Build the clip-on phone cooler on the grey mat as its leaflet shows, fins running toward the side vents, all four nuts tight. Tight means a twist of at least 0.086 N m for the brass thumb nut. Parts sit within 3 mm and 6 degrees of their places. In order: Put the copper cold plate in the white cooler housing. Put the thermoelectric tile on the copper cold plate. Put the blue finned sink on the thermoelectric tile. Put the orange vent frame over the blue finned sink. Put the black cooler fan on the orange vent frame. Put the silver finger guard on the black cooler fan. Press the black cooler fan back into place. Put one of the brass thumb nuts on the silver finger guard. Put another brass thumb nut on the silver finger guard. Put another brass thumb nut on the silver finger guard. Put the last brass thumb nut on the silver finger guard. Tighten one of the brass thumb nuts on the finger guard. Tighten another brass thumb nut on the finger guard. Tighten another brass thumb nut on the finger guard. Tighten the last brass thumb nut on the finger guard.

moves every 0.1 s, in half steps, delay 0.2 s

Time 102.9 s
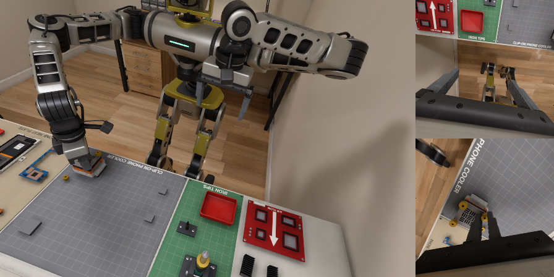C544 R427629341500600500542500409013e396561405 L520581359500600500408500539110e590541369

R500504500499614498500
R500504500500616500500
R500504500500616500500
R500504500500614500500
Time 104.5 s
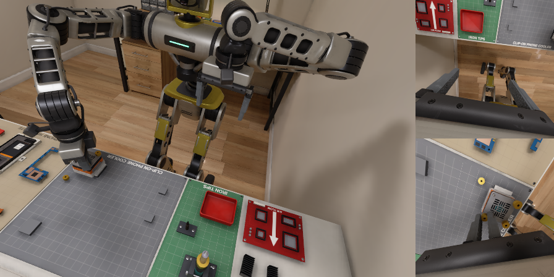C544 R427629341500600500468500595013e398555404 L520581359500600500408500539110e590541369

R498504501500610500511
R498504501500574500500
hold
R502498499500506500500
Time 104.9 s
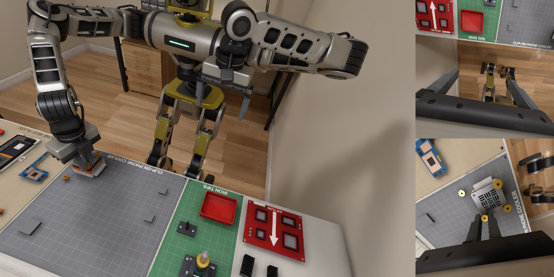C544 R427630341500600500556500583025e399552404 L520581359500600500408500539110e590541369

hold
R500500500
hold
hold
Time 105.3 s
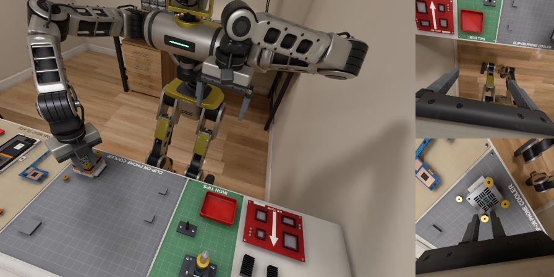C544 R427630341500600500567500574024e399552403 L520581359500600500408500539110e590541369

hold
R500488500
R500476500500496500507
R493468498500482500500
R487468498500462500500
R480478496500436500500
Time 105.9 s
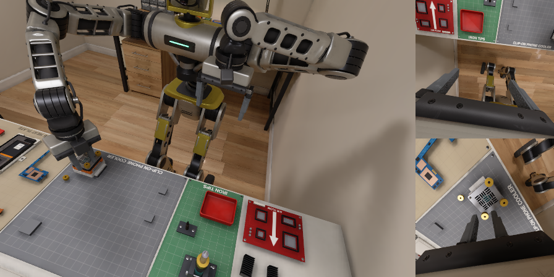C544 R427626341500600500565500576031e399551404 L520581359500600500408500539110e590541369

R478490496500416500500
R476498494500406500500
R475500495500404500500
R475502495500402500500
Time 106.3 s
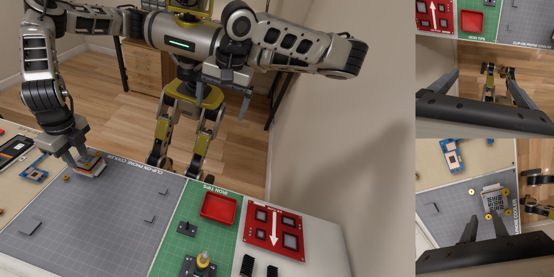C544 R423622340500600500520500598031e397550405 L520581359500600500408500539110e590541369

R475502493500402500500
R473500494500404500500
R475500495500404500500e495502504
R475500495500404500500e495504504
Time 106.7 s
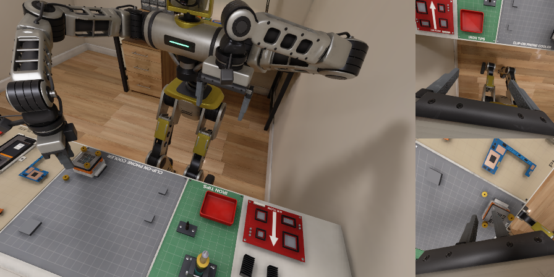C544 R417623339500600500451500587031e395553406 L520581359500600500408500539110e590541369

R476500494500404500500e496512501
R479504494500408500500e496514501
R483512496498418501500e497510500
R487534498498448501500
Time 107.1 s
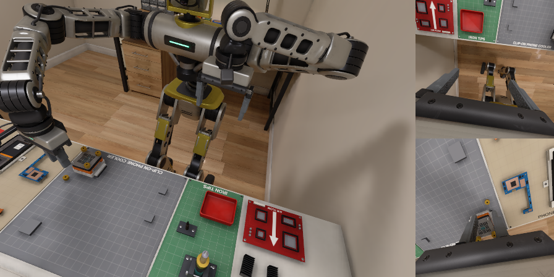C544 R412623338500600500406500535031e394555407 L520581359500600500408500539110e590541369

R490554498500478500500
R495554497
R499538498
R500518500
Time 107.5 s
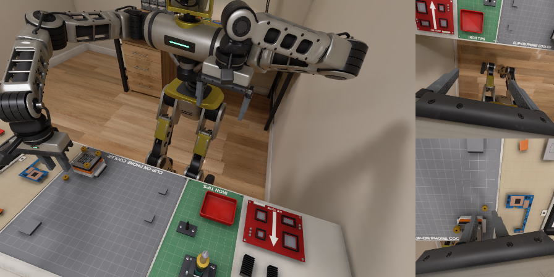C544 R410629338500600500400500504031e394559406 L520581359500600500408500539110e590541369

hold
hold
hold
R500508500
R500518500
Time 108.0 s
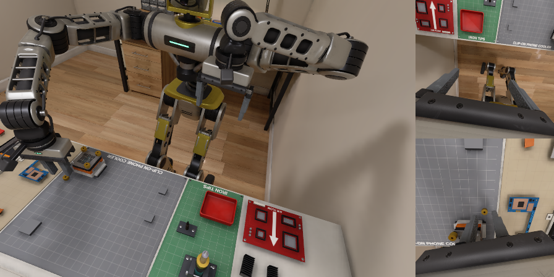C544 R409634337500600500400500504031e394562406 L520581359500600500408500539110e590541369

R500526500
R500528500
R500526500
R500520500
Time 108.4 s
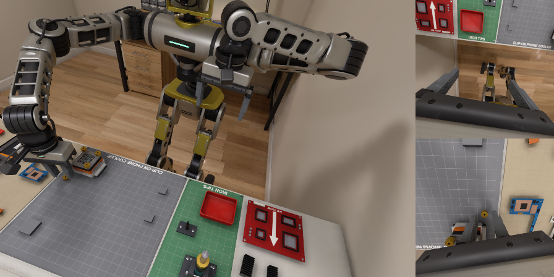C544 R409638337500600500400500504031e395564405 L520581359500600500408500539110e590541369

R500510500
hold
hold
R500500500500500500476
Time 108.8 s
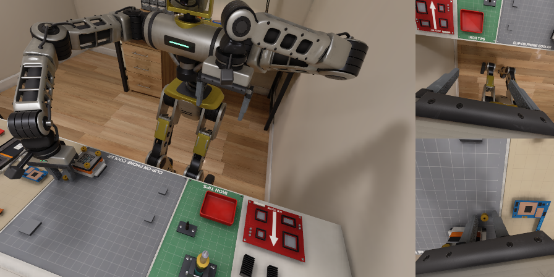C544 R409642337500600500400500504031e395566405 L520581359500600500408500539110e590541369

hold
hold
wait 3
R500494500
R500490500
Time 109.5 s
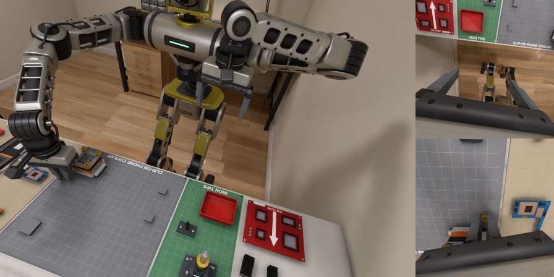C544 R409642337500600500400500504013e395566405 L520581359500600500408500539110e590541369

R499488498
R498488501
R498480501
R500474500500492500500
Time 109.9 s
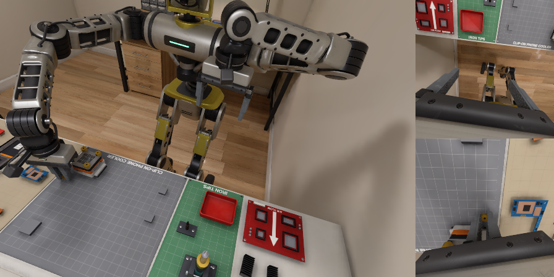C544 R409640337500600500400500504013e395565405 L520581359500600500408500539110e590541369

R500470500500458500500
R500470500500420500500
R501466502500400500500
R503466503500396500500
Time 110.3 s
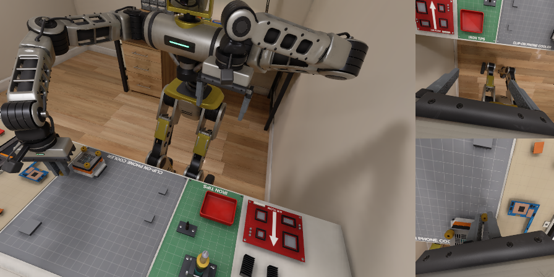C544 R409634337500600500402500483013e394563406 L520581359500600500408500539110e590541369

R503466503500396500500
R503466503502396499500
R505470506502396499500
R509478511500396500500
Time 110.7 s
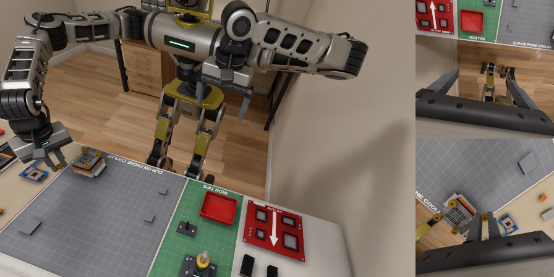C544 R410627338500600500441500419014e393561407 L520581359500600500408500539110e590541369

R513490518500396500500e489486512
R517498522500396500500e488494511
R517502522500396500500e486502512
R516504521500396500500e488504511
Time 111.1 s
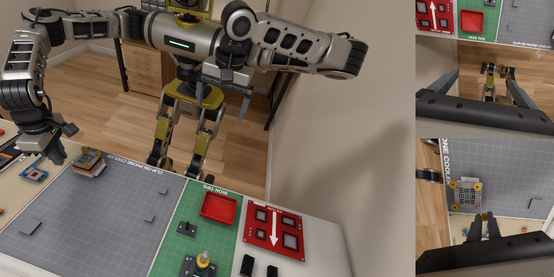C544 R412623341500600500513500401013e391558409 L520581359500600500408500539110e590541369

R511506512500398500500e494504505
R504510505500396500500e497508503
R501512502500396500500e500510497
R501510502500404500500
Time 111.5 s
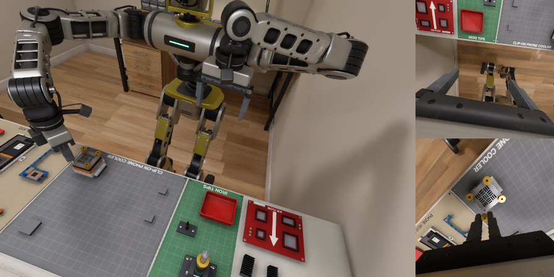C544 R415624344500600500578500438013e389559411 L520581359500600500408500539110e590541369

R501506502500438500500
hold
R500500500
R500500500500500500500
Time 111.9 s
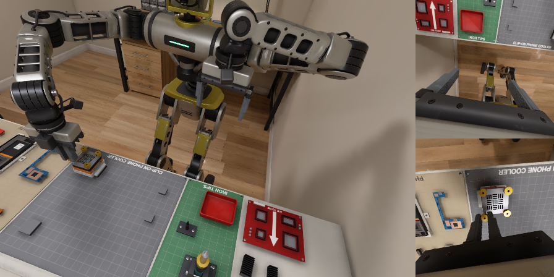C544 R415626344500600500599500489013e388561411 L520581359500600500408500539110e590541369

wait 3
R500504500
R502508499
R502512499
R500512500
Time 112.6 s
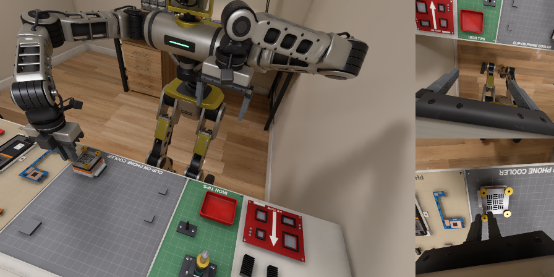C544 R415626344500600500599500489013e388561411 L520581359500600500408500539110e590541369

R498512501
R500510500
R500506500
hold
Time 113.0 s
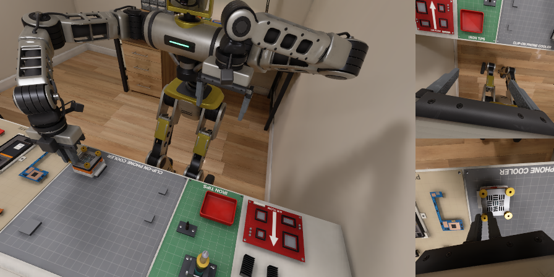C544 R415629344500600500599500489013e389562411 L520581359500600500408500539110e590541369

hold
R500504500500546500500 L489508499496500501474
R500504500500592500500 L472516498491498502500
R500504500500612500500 L448530498484498506500
